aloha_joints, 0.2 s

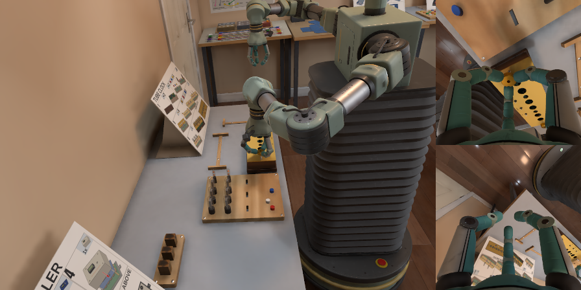R joints 95 75 -86 116 -126 121 80, 394 -405 199, 0 0 -100, -17 99 0, 25, tips 0 -20 146, 18 10 146, -18 10 147. L joints 75 46 -83 120 -138 112 37, 418 201 81, 0 1 -100, 100 0 0, 19, tips 0 18 131, 16 -9 131, -15 -8 131. Torso joints 361. Base. Camera 441 1134 732, 11 -83 -54, -99 -6 -11
[1.308, 0.806, -1.453, 2.102, -2.411, 1.956, 0.639, 0.14, 0.000, 0.018, 0.131, 0.016, -0.009, 0.131, -0.015, -0.008, 0.131, 1.658, 1.307, -1.494, 2.019, -2.207, 2.111, 1.394, 0.17, 0.000, -0.020, 0.146, 0.018, 0.010, 0.146, -0.018, 0.010, 0.147, 0.361, 0.000, 0.000, 0.000]

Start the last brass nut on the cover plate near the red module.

[1.297, 0.790, -1.454, 2.101, -2.418, 1.953, 0.655, 0.04, 0.000, 0.014, 0.129, 0.007, -0.005, 0.126, -0.006, -0.003, 0.125, 1.658, 1.308, -1.494, 2.021, -2.207, 2.112, 1.395, 0.17, 0.000, -0.020, 0.147, 0.017, 0.010, 0.147, -0.017, 0.010, 0.147, 0.361, 0.000, 0.000, 0.000]
